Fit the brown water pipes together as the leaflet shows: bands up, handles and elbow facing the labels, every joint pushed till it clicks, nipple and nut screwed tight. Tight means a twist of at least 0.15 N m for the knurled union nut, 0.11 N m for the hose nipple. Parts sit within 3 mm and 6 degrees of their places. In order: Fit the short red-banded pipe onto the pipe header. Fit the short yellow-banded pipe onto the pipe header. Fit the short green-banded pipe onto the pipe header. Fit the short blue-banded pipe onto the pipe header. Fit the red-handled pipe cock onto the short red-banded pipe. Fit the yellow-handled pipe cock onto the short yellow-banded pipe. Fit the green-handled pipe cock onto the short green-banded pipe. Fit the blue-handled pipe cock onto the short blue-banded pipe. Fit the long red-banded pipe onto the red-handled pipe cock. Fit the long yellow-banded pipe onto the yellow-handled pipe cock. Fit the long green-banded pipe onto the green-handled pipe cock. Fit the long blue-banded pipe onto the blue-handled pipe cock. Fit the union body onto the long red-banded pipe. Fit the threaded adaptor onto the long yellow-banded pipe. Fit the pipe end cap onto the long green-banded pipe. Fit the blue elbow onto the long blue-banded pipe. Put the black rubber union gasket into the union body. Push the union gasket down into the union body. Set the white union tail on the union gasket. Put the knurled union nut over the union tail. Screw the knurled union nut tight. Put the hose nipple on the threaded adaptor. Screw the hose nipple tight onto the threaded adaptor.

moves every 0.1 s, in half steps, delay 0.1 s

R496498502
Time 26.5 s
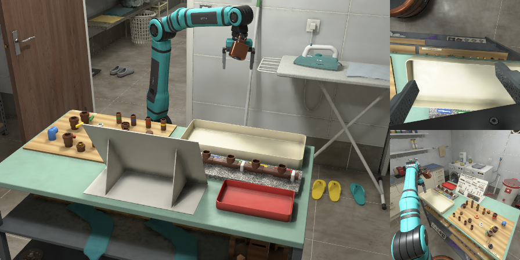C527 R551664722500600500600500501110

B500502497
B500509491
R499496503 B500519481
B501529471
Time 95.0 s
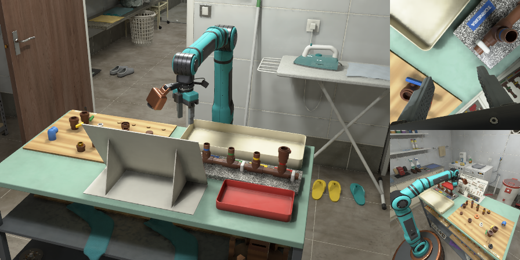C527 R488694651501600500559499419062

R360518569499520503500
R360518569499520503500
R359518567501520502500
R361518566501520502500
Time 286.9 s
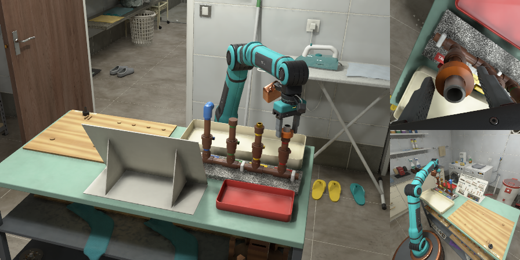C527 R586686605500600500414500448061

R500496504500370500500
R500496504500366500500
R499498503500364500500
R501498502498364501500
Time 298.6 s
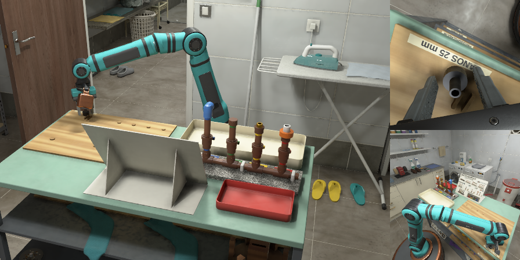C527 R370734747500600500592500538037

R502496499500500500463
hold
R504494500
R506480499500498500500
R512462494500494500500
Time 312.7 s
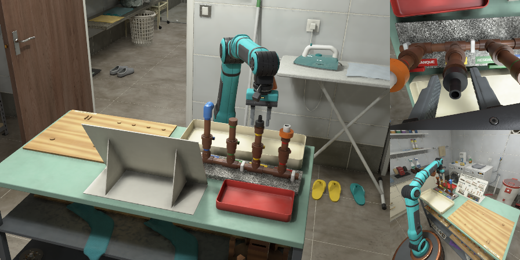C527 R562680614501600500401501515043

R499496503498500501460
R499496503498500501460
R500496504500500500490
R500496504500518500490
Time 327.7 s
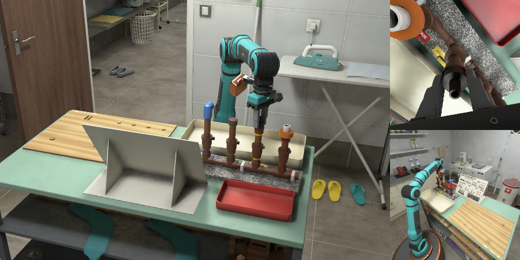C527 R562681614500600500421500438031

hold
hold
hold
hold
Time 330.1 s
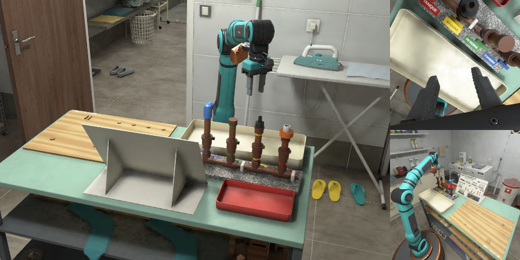C527 R559659641500600500417500444047

hold
hold
hold
hold
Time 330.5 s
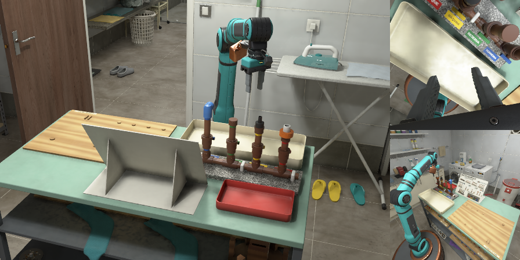C527 R559658643500600500417500444047

hold
hold
hold
hold
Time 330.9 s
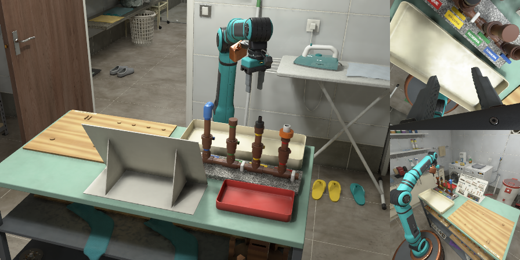C527 R559658643500600500417500444047

hold
hold
hold
hold
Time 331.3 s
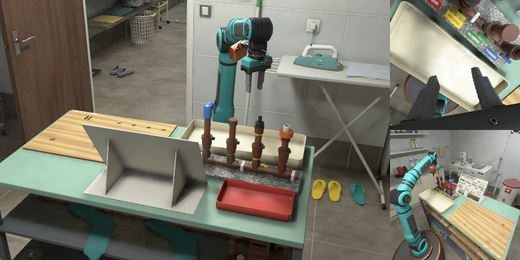C527 R559658643500600500417500444047

done
